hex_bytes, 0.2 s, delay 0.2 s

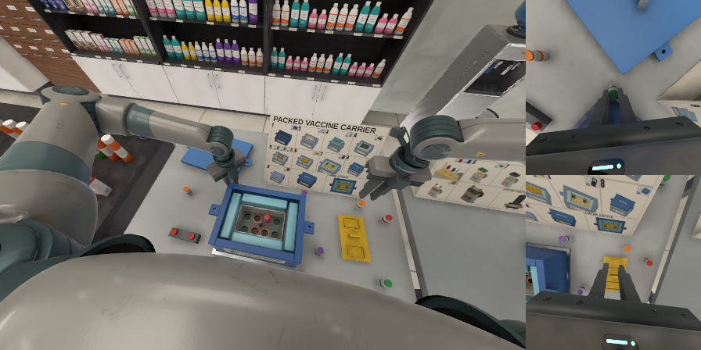R 341 516 247, 0 100 0, 98 0 -19, 23. L -126 638 354, 0 100 0, 77 0 64, 21. Base. Camera 695, 0 85 53, 100 0 0

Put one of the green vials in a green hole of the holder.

800800800800800800D0F7FD7FD563800800800EAA800800800
